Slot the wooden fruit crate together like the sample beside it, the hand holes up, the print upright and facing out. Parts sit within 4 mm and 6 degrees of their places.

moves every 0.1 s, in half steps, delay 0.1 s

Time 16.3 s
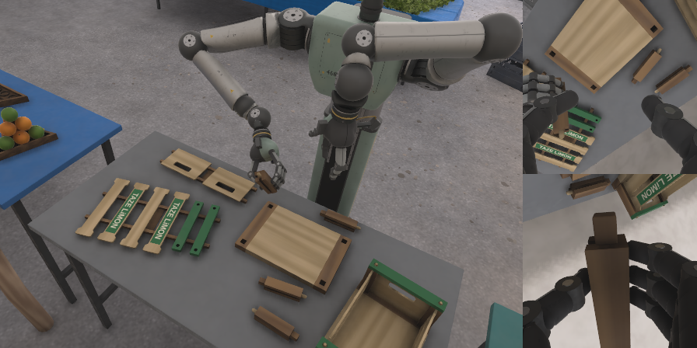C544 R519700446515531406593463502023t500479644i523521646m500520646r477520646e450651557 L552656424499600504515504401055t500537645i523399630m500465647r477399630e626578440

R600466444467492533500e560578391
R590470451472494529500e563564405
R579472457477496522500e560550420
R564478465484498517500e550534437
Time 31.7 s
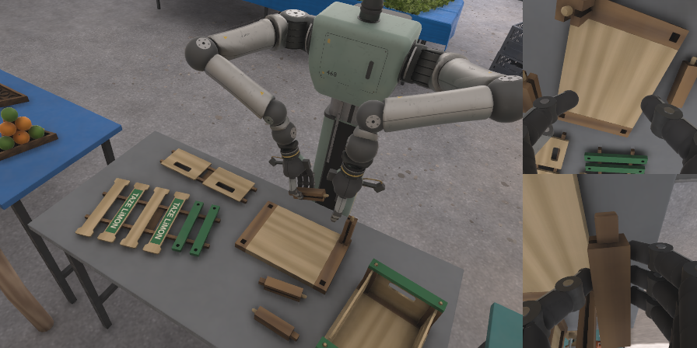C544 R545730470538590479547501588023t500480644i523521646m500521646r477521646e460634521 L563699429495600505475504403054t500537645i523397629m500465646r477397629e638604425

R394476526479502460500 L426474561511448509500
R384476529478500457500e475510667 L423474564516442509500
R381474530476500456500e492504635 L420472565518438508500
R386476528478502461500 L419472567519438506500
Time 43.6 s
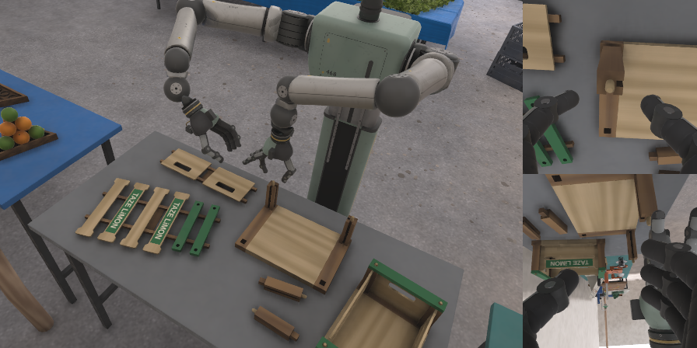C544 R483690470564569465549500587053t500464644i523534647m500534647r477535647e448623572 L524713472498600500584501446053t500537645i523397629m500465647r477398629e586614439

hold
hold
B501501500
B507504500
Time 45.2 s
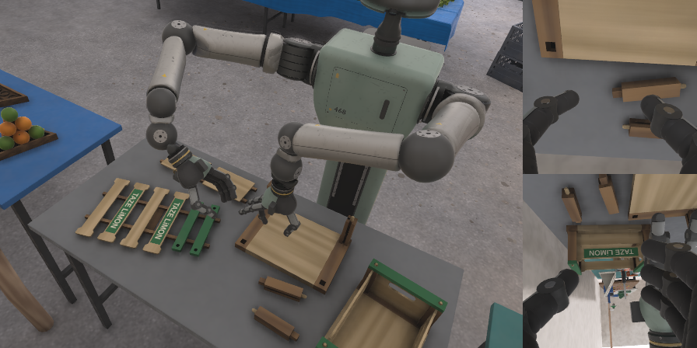C544 R483690414564569465548499587053t500464644i523534647m500534647r477535647e447623518 L523712415499600500585501447053t500537645i523397629m500465647r477398629e586614386

L503496508500500500500 B515508501
hold
hold
hold
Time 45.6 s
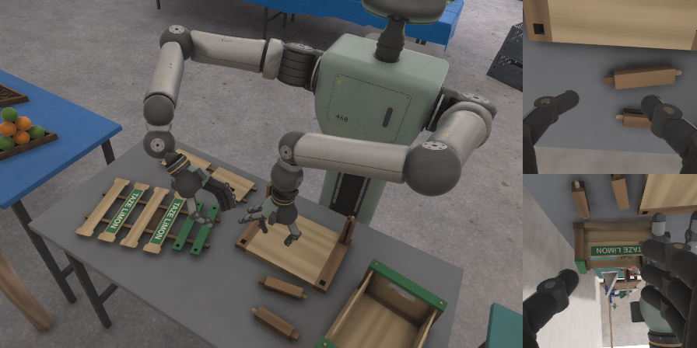C544 R483690407564569465548499588053t500464644i523534647m500534647r477535647e447623510 L523712409499600501585501447053t500537645i523397629m500465647r477398629e586614378

hold
hold
hold
hold
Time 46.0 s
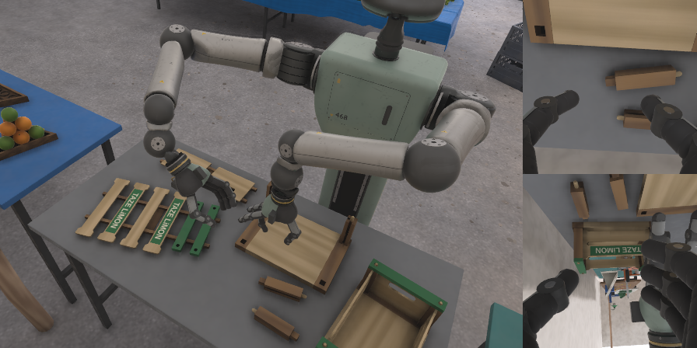C544 R483690408564569465548499588053t500464644i523534647m500534647r477535647e447623509 L523712410499600500585501447053t500537645i523397629m500465647r477398629e587614378

hold
hold
hold
L535492481e527472488
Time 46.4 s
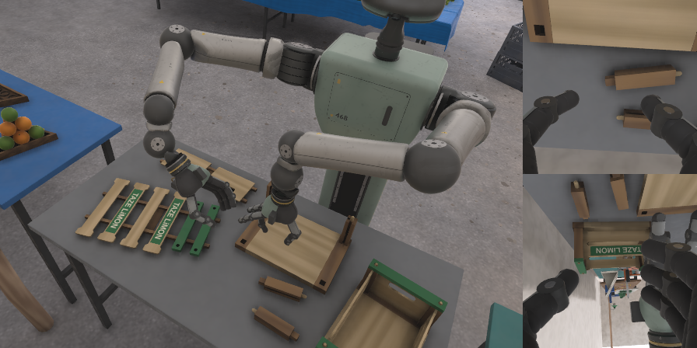C544 R483690408564569465548500588053t500464644i523534647m500534647r477535647e447623509 L523712410499600500585501447053t500537645i523397629m500465647r477398629e587614378

L572486458e562462469
L597482445e590472455
R511502496501500503500 L609482439e604482455
R528518477505500509500 L609482438e610484460
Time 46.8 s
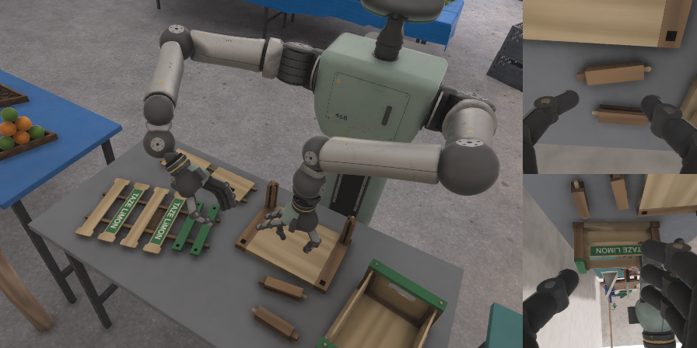C544 R483690408564569465548499588053t500464644i523534647m500534647r477535647e447623509 L539709401499600500585501447053t500537645i523397629m500465647r477398629e599608372

R548536456509500515500 L602480441e608486470
R567554438515502524500 L589484448e597488480
R577564427519504531500 L577488456e583494487
R584564422521504536500 L561490466500500500500e564494494
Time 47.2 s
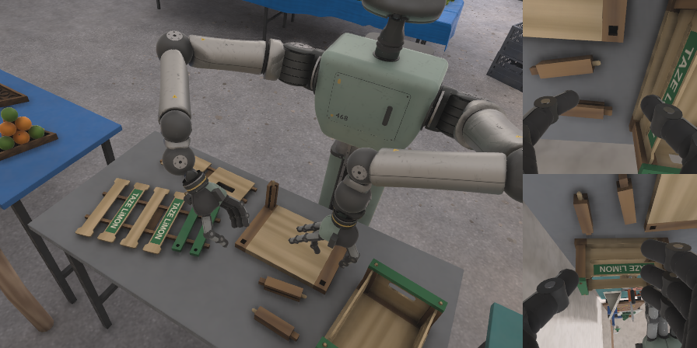C544 R494700397553580471549499587053t500463644i523534647m500534647r477535647e448622496 L559705389498600501585502447053t500537645i523397629m500465647r477398629e623605365

R584566422523504541500 L546492475
R580564424522504543500 L525494487
R580564426521502540500e607512327
R576562429520502538500e624524343
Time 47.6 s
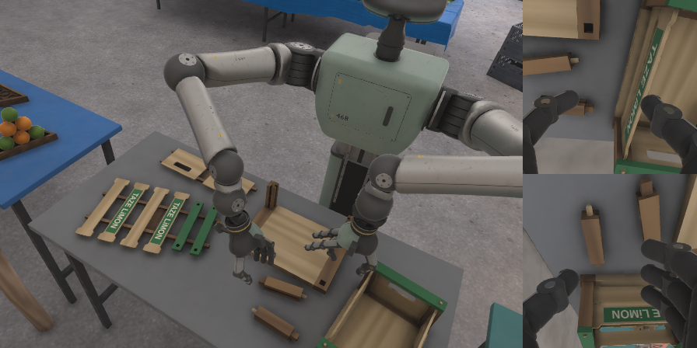C544 R511715380527595486552498586053t500463644i523534647m500534647r477535647e460619459 L567704384498600501585502447053t500537645i523397629m500465647r477398629e635604364

R574560433517504534500
R567554440514502528500 L501498503
R555550452511502520500
R535544472505500513500
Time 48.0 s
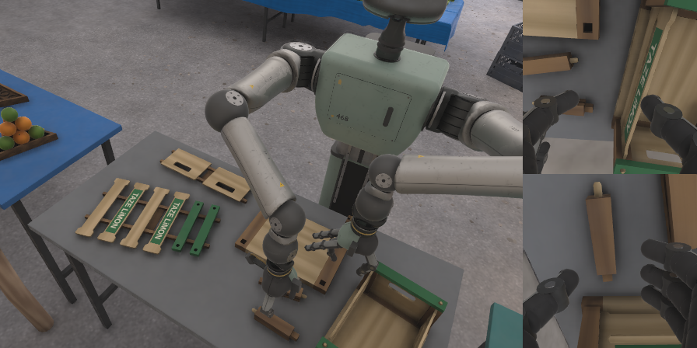C544 R526728366505600498553499585053t500463644i523534647m500534647r477535647e488624430 L567704383498600501585502447053t500537645i523397629m500465647r477398629e634604364

R517538488501500507500
R503524497
hold
hold
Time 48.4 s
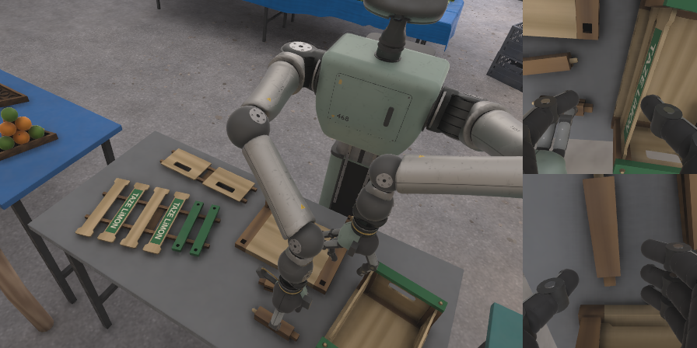C544 R529735363500600500554500584053t500463644i523534647m500534647r477535647e500630423 L567704384498600501585502447053t500537645i523397629m500465647r477398629e634604364

hold
hold
hold
R498498504 L498498504
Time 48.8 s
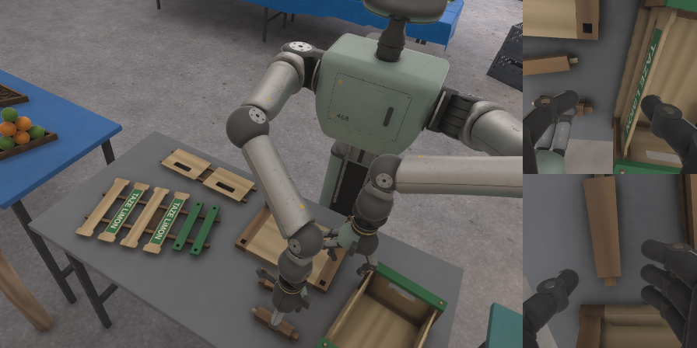C544 R529735363500600500554500584053t500463644i523534647m500534647r477535647e500630423 L567704384498600501585502447053t500537645i523397629m500465647r477398629e635604364

R496498505 L497498503
L497498503
hold
hold
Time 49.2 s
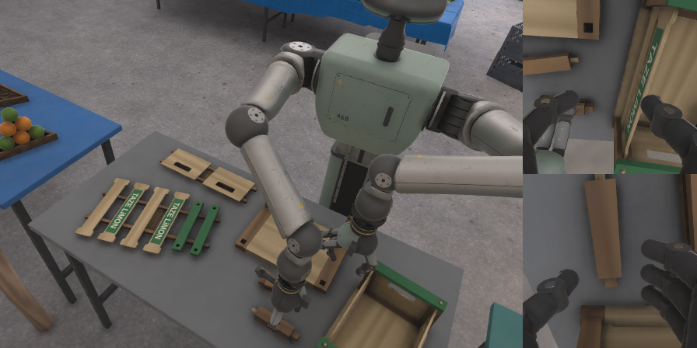C544 R529735363500600500554500584053t500463644i523534647m500534647r477535647e500630423 L567704384498600501585502447053t500537645i523397629m500465647r477398629e634604364

R504524500t500501501i500499500m500499500r500499500
R508550497t500504501i500495500m500495500r500495500
R508558497500498500500t500508500i500492500m500492500r500492500
R503550499t500510500i500489500m500489500r500489500
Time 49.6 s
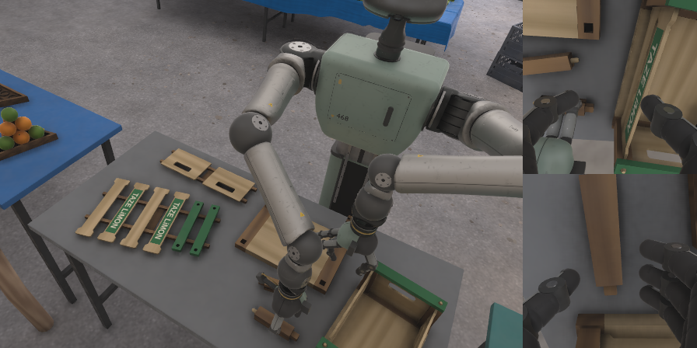C544 R530742362500600500554500584049t500465645i523532647m500532647r477533647e502634422 L567704384498600501585502447053t500537645i523397629m500465647r477398629e634604364

R502542501t500512500i500489500m500489500r500489500
R499532502t500512500i500488500m500488500r500488500
R498518504t500503500i500498500m500498500r500498500
R500506504t500511496i500495498m500494498r500495498
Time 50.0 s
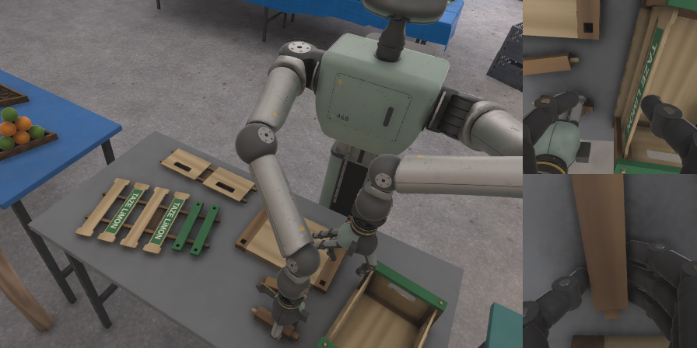C544 R530751362500600500553500585026t500476645i523520647m500520647r477520647e506641422 L567704384498600501585502447053t500537645i523397629m500465647r477398629e634604364

Rt500521491i500490496m500490496r500490496
Rt500527487i500486495m500486495r500486495
hold
Rt500526488i500485495m500485495r500486495
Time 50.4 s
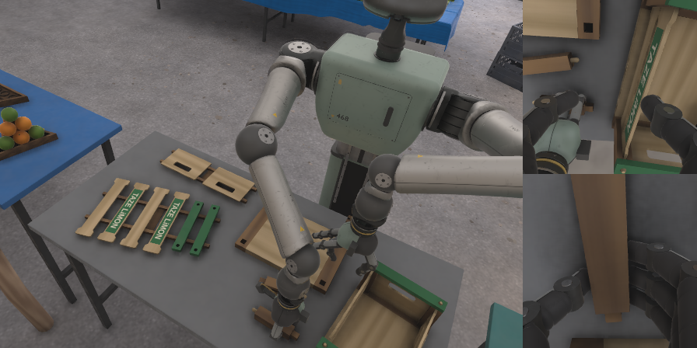C544 R530751362500600500553500585023t500479644i523520646m500520646r477520646e506642422 L567704384498600501585502447053t500537645i523397629m500465647r477398629e634604364

Rr500485495
hold
R499494502
R499470502
R498446504497504501500
R498446505487520499500
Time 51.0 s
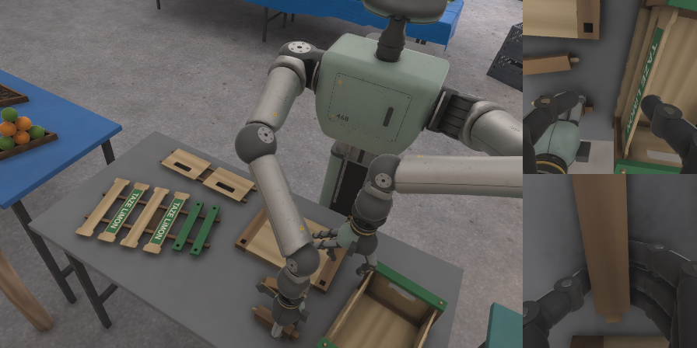C544 R530749361500600500553500585023t500479644i523519646m500520646r477520646e505640422 L567704384498600501585502447053t500537645i523397629m500465647r477398629e634604364

R493454506480538495500
R490458507474548490500e424484536
R489460506471552487500
R489462506468554483500
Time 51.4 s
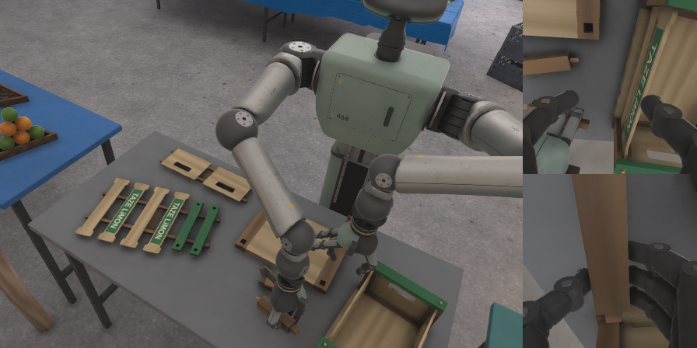C544 R529739362501599487572508569023t500479644i523519646m500520646r477520646e492634427 L567704384498600501585502447053t500537645i523397629m500465647r477398629e634604364

R490466507469556482500
R489466504469554477500
R489468504470552473500
R489470506472550470500
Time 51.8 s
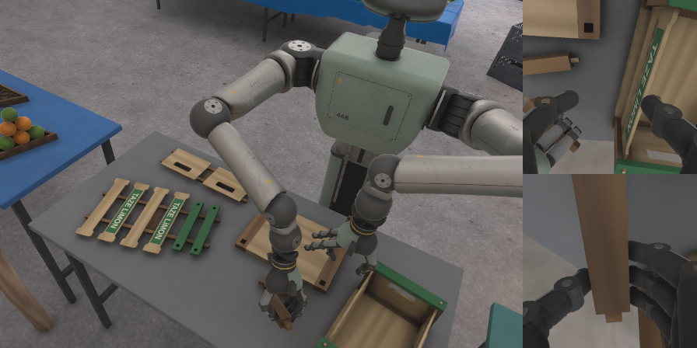C544 R526731362504592462594509532023t500479644i523519646m500520646r477520646e476636439 L567704384498600501585502447053t500537645i523397629m500465647r477398629e634604364

R489472504471548467500e452526557
R489472504470548464500
R489472504471546463500 L500496500499498502500
R489472504472542461500 L493488490499492517500
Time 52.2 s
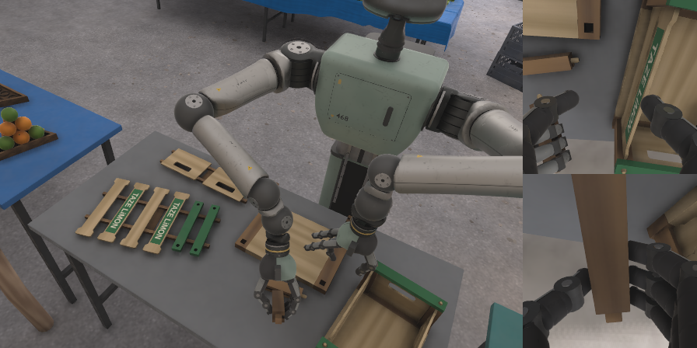C544 R524724362507580441599487495023t500479644i523519646m500520646r477520646e464642452 L567704384498600501585502447053t500537645i523397629m500465647r477398629e634604364

R489474504471540456500 L486482478499484532500
R493472501472536455500 L486478472498478543500
R492474503471534452500e479540565 L487478470499474550500
R490472502472532450500 L488480473501474555500
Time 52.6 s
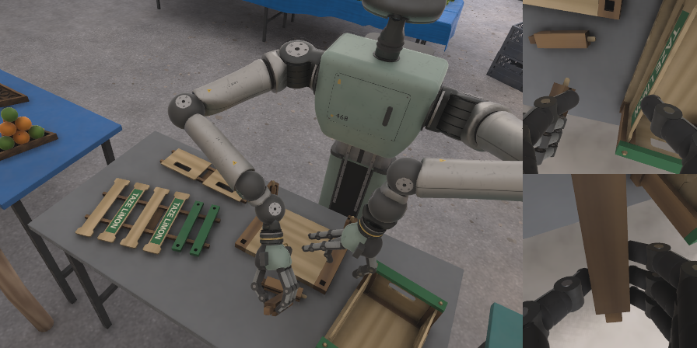C544 R521718362509564423584454472023t500479644i523519646m500520646r477520646e457652467 L563701380478598499588519456053t500537645i523397629m500465647r477398629e648607364

R490472502472530450500 L487482475503476556500
R488472501471526447500 L487484475508476556500
R487470501470522445500 L486486474510478555500
R487468501471520443500e507540534 L486486474512480556500e588562544
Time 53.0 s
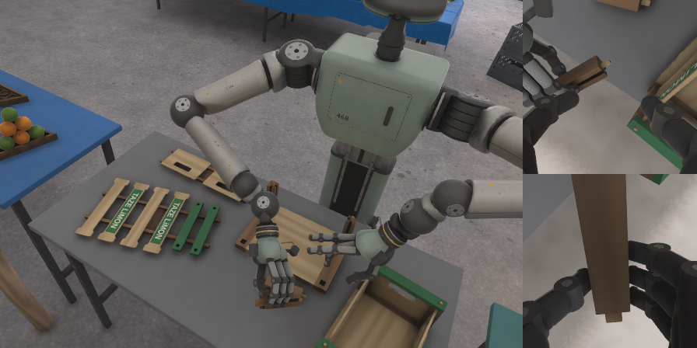C544 R519712361511543410552421469023t500479644i523519646m500520646r477520646e456661479 L559697374441581494579556474053t500537645i523397629m500465647r477398629e675621369

R487468501473516444500e509536524 L485486476512482556500e567554541
R487466501474514442500t500525489m500484494e512536521 L481486474514484557500
R485464500474510442500e513536519 L477488474516486558500
R485466500475506449500e511528514 L474490475515490553500
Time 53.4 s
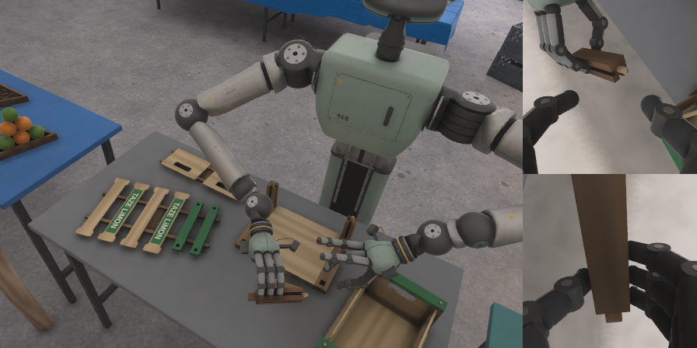C544 R516705361512519403510402482023t500479644i523519646m500520646r477520646e457669486 L554693368415551491552585492053t500537645i523397629m500465647r477398629e690633377

R487470501480504458500 L470494480513494543500
R493480501487502475500 L464500488507496527500
R497492503 L462504496
L476502500500500504500
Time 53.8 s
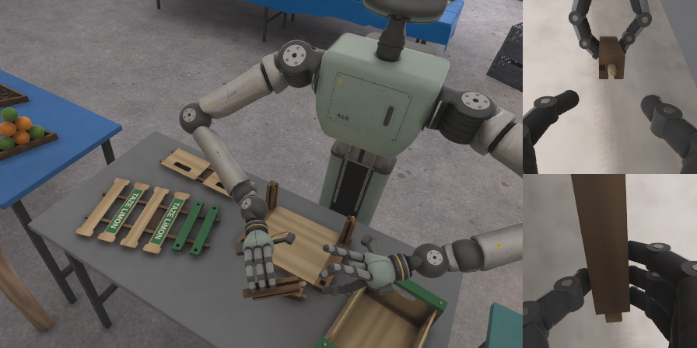C544 R513699361512501401479402496023t500479644i523519646m500519646r477520646e459674488 L547691363404524489523597503053t500537645i523397629m500465647r477398629e687642376

L492500503
hold
hold
hold
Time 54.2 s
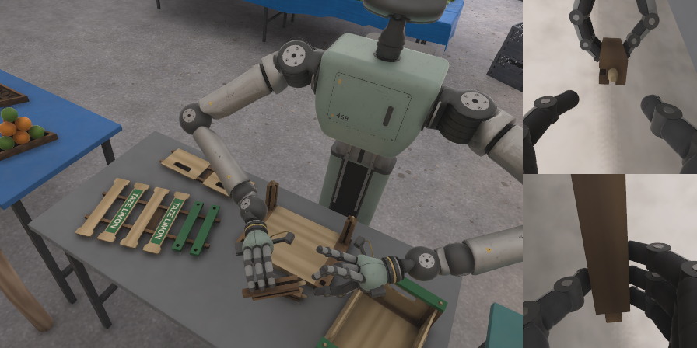C544 R513699361512501401479402497023t500479644i523519646m500519646r477520646e459674488 L544692363403522489522598504053t500537645i523397629m500465647r477398629e684643375

hold
L472506509502500501500t500496500m500504500
L446512517504502502500t500493500m500507500
L439514514504502500500t500490500m500510500
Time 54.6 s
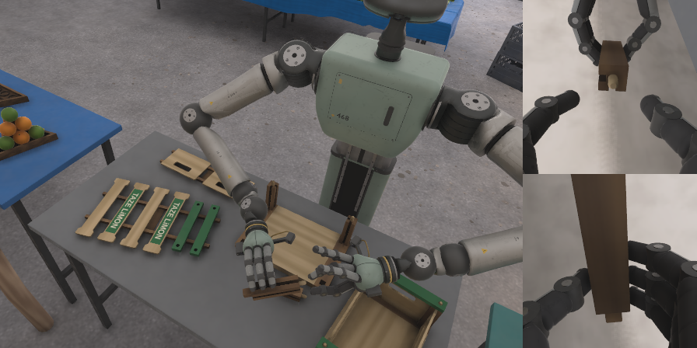C544 R513699361512501401479402497023t500479644i523519646m500519646r477520646e459674488 L540693364403521489521598505050t500535645i523397629m500467647r477398629e682644373

R499498502 L444514503504500500500t500489500m500511500
L452510498502500501500t500488500m500512500
L465506500t500497499m500504499
L481502503t500488496i500502502m500517494r500503503e474502490
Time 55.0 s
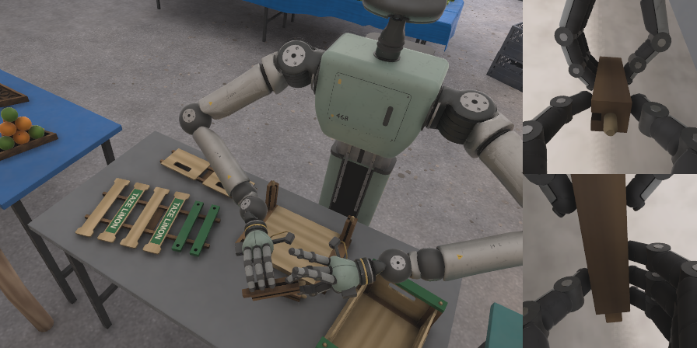C544 R513699361512501401479402497023t500479644i523519646m500519646r477520646e459674488 L529696364403521490521598507027t500524645i523397629m500479647r477398629e670648368

Lt500479491i500505504m500531485r500505504
Lt500473488i500507506m500539478r500506505
Li500506505r500506505
Lt500474488i500506505r500506505
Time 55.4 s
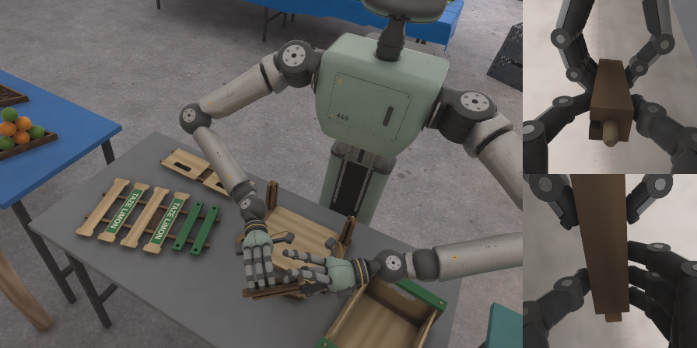C544 R513699361512500401479402497023t500478644i523519646m500519646r477520646e459674488 L527696364403521490521598507023t500522644i523403634m500481645r477403634e668648367

L499498502i500507505m500538479r500507505
Lr500507504
Lr500507504
Li500504502r500507504
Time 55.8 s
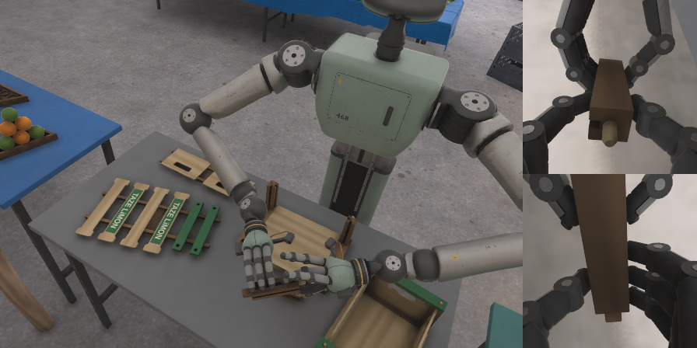C544 R513699361512500401479402497023t500478644i523519646m500519646r477520646e459674488 L527696364403521490521598507022t500521644i523410639m500481646r477411640e668648367

Li500504502r500507504
Rt500519493i500489496m500488496r500489496 Li500504502r500507504
R502494501t500507498i500496499m500496499r500496499 L501494503i500505503
R501492503t500499500i500501500m500501500r500501500 L499492502
